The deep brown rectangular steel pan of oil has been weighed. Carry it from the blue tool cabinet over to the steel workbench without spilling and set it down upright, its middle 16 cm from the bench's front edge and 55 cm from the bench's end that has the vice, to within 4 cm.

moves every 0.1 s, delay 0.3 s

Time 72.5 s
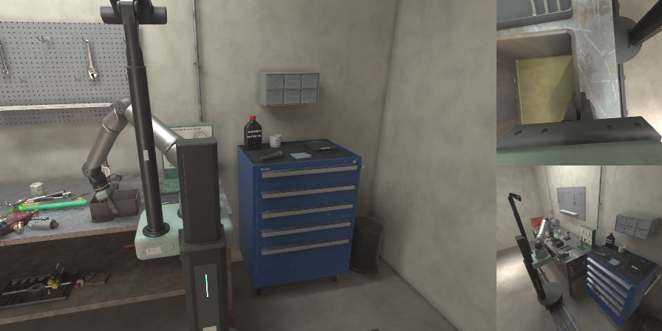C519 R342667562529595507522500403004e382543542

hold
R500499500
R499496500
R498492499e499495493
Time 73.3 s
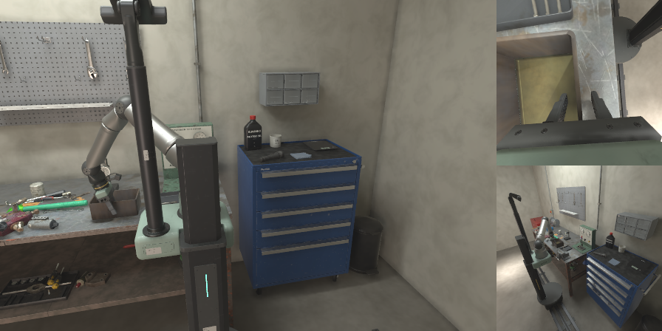C519 R342665562529595507522500402044e382542541

R490462494500500500540
R493465492500500500540
R498467487500500500528
R501469483
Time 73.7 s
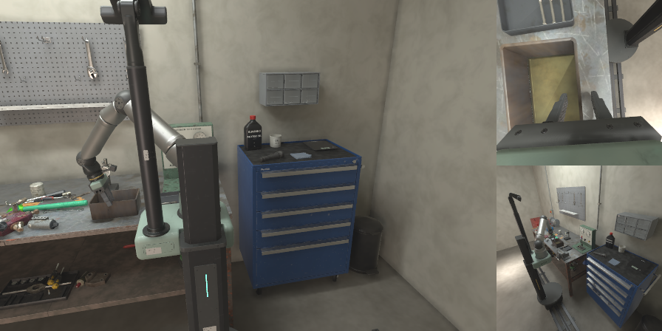C519 R338652561529595507522501403052e385536537

R503473484
R503479486
R502486490
R501492494
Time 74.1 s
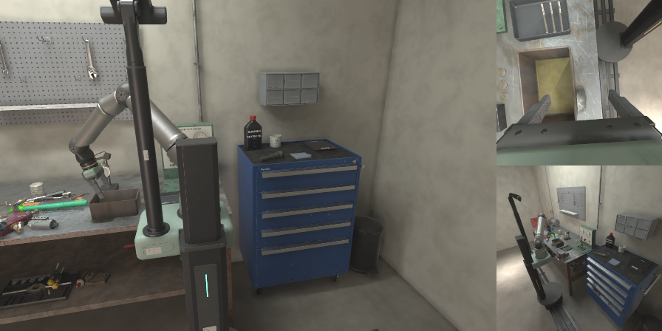C519 R337637556529595507522501403110e390528531

R500496498
hold
hold
hold
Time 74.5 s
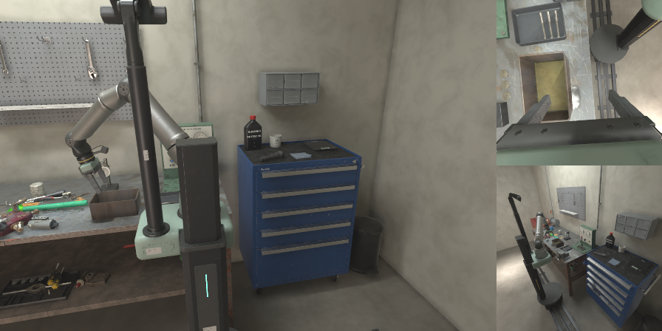C519 R338630551529595507522501403110e393524528

hold
hold
R500501499
hold
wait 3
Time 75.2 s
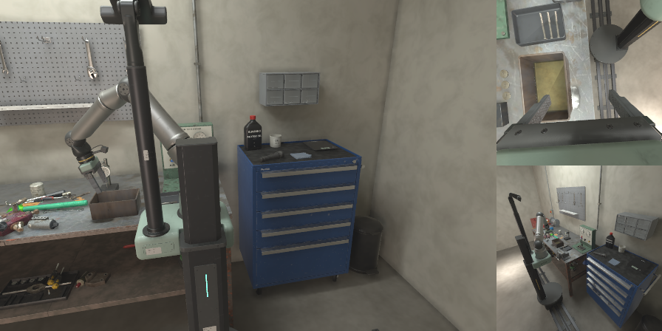C519 R338630551529595507522501403110e393524528

hold
hold
hold
hold
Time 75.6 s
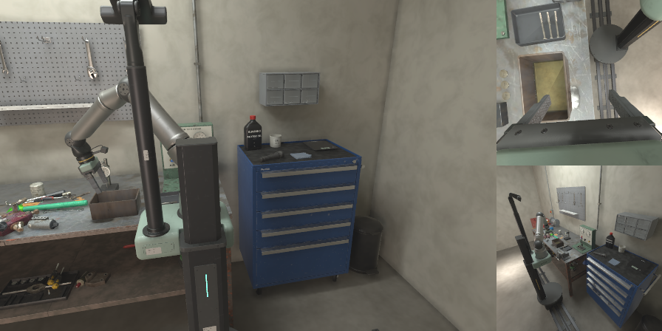C519 R338630551529595507522501403110e393524528

hold
hold
hold
hold
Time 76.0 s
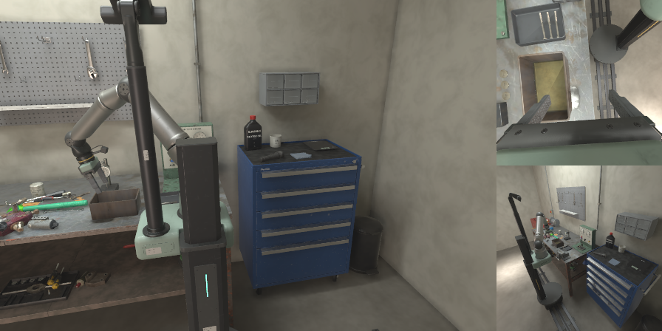C519 R338630551529595507522501403110e393524528

done
